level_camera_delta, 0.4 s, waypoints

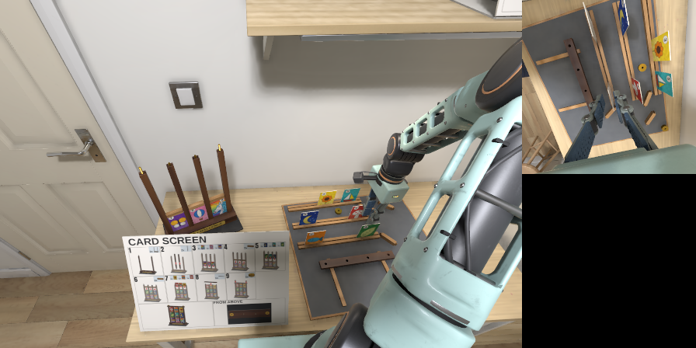R 347 674 467, 0 100 0, -15 0 99, 22. Base. Camera 830, 0 72 69, 100 0 0

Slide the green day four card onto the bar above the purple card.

R527505501500500499500 B500500500
